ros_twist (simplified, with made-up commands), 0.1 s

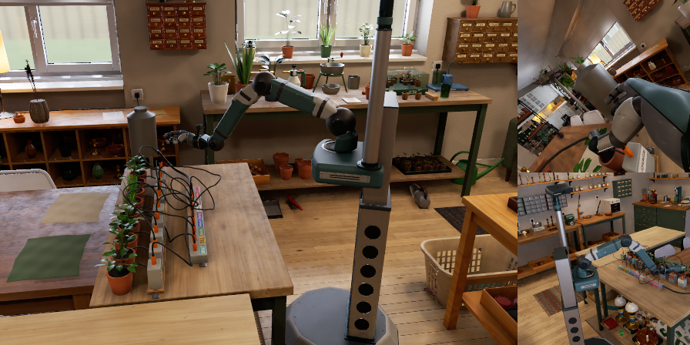R 833 -61 224, 86 50 -8, 50 -87 2, 40, tips 15 9 116, 15 85 116, 6 43 74. Base. Camera -10 1789 909, 20 -90 -39, -98 -22 1

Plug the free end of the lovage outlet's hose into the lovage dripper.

twist: {linear: {x: -0.233, y: 0.011, z: 0.097}, angular: {x: 0.04, y: 0.41, z: 0.00}}
gripper: {position: 0.040}
thumb: {thumb_x: 0.000, thumb_y: 0.000, thumb_z: 0.000}
index: {index_x: 0.000, index_y: 0.000, index_z: 0.000}
middle: {middle_x: 0.000, middle_y: 0.000, middle_z: 0.000}
cmd_vel: {linear: {x: 0.000, y: 0.000}, angular: {z: 0.00}}
